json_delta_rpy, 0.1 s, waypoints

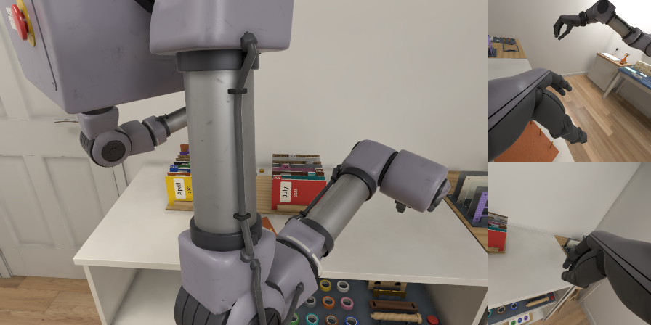R 453 -259 301, 31 20 -93, 94 8 33, 4, tips 15 37 125, 21 57 125, 5 57 125, -12 57 122, -30 58 110. L 286 122 251, -66 -39 -65, -50 87 -1, 86, tips 15 3 124, 25 -97 125, 5 -97 125, -11 -40 66, -27 -37 60. Base. Camera -152 -472 690, 57 68 -46, 76 -65 -2

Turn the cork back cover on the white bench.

{"right": {"position": {"x": -1.1, "y": 1.4, "z": 0.0}, "rotation": {"roll": 0.3, "pitch": -0.4, "yaw": 0.3}, "grip": 0.04, "thumb": {"thumb_x": 0.1, "thumb_y": 0.0, "thumb_z": 0.0}, "index": {"index_x": 0.0, "index_y": 0.1, "index_z": -0.3}, "middle": {"middle_x": 0.0, "middle_y": -0.8, "middle_z": 0.0}, "ring": {"ring_x": -0.5, "ring_y": 1.0, "ring_z": 0.0}, "little": {"little_x": -0.4, "little_y": 0.5, "little_z": 0.0}}, "left": {"position": {"x": -0.4, "y": 1.7, "z": 0.0}, "rotation": {"roll": 0.8, "pitch": 0.3, "yaw": 0.2}, "grip": 0.90, "thumb": {"thumb_x": 0.1, "thumb_y": 0.1, "thumb_z": 0.4}, "index": {"index_x": 0.0, "index_y": -1.0, "index_z": 0.8}, "middle": {"middle_x": 0.0, "middle_y": 0.3, "middle_z": 0.0}, "ring": {"ring_x": 0.1, "ring_y": 0.0, "ring_z": -0.8}, "little": {"little_x": 0.0, "little_y": -0.5, "little_z": -1.3}}, "base": {"forward": 54.9, "left": -65.8, "turn_left": 10.5}}
